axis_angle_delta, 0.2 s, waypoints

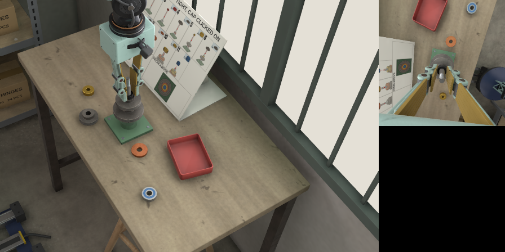R 834 -260 163, 0 0 -100, -100 -7 0, 27. Camera 309 -1225 1379, 39 49 -78, 84 -54 7

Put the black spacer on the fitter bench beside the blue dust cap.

position: -0.1 0.0 0.0; rotation: -0.11 0.96 -0.25 0.1; gripper: 0.0
